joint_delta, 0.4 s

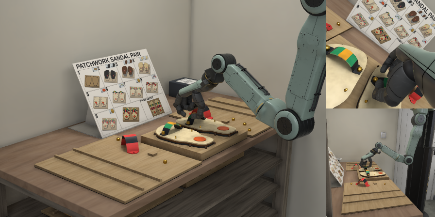R joints 48 4 116 7 -82 -10, 452 -348 69, 3 -2 -100, 80 -60 4, 11, tips 22 35 129, 24 77 131, 8 52 88, -13 49 79. Torso joints 684. Base. Camera 492 1506 673, 3 -96 -29, -100 -3 1

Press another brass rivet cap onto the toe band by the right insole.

R596520511558456425500t500500500i500500500m500501501r500500500 B500500500
